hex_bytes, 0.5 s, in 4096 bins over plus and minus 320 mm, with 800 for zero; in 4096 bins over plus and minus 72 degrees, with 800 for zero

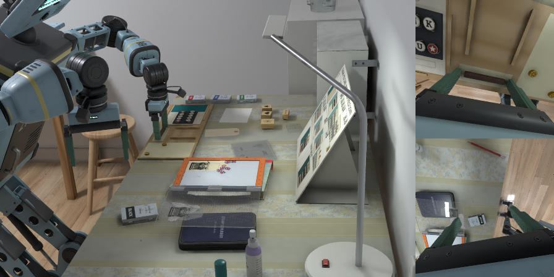R -290 555 1218, -2 100 -2, -98 -2 -18, 110. L -223 784 1921, -1 100 1, -16 0 -99, 103. Base. Camera 808, -3 40 92, 100 7 0

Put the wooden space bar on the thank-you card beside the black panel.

800800800800800800000800800800800800800398800800800
